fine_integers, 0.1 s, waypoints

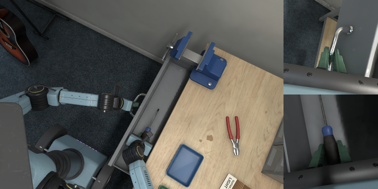R 354 -354 759, 47 -1 -88, -1 -100 1, 33. L 477 -233 769, 39 -46 -79, 1 -86 51, 12. Camera 270 -385 1951, 22 12 -97, 48 -88 0
35428,-35413,75878,30391,-90,7678,3262,47699,-23347,76927,25632,1604,5211,1179

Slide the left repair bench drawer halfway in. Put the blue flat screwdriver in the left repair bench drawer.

35427,-35414,74678,30474,-137,7776,2260,47629,-23442,76929,25535,1212,5380,0
